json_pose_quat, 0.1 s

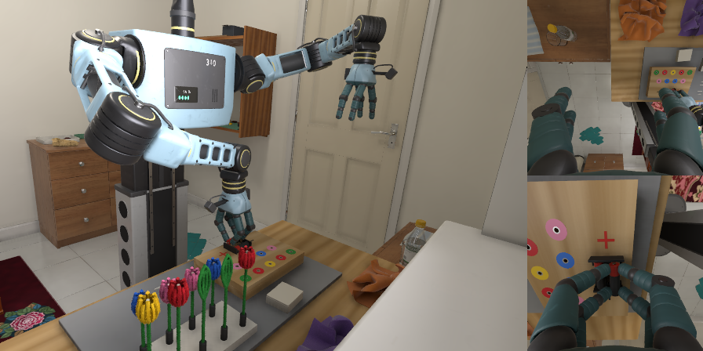R 277 7 74, 0 8 -100, -100 0 0, 7, tips 18 -13 129, 19 11 129, -19 12 129, -19 -12 129. L 428 315 405, 0 0 -100, 0 -100 0, 112, tips 19 66 131, 19 -66 131, -19 -66 131, -19 66 131. Base. Camera 825 -554 465, -61 74 -27, 76 65 7
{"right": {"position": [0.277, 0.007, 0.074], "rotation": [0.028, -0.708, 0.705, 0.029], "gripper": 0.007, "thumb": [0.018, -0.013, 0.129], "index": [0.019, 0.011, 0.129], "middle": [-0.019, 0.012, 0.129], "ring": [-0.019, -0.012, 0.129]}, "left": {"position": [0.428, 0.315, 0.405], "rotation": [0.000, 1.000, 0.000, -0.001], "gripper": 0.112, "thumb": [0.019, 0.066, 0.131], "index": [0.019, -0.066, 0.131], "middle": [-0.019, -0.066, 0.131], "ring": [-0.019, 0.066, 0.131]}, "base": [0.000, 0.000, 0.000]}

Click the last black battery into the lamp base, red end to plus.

{"right": {"position": [0.277, 0.008, 0.068], "rotation": [0.004, -0.709, 0.705, 0.006], "gripper": 0.000, "thumb": [0.018, -0.002, 0.125], "index": [0.019, -0.007, 0.120], "middle": [-0.019, -0.007, 0.119], "ring": [-0.019, 0.007, 0.120]}}
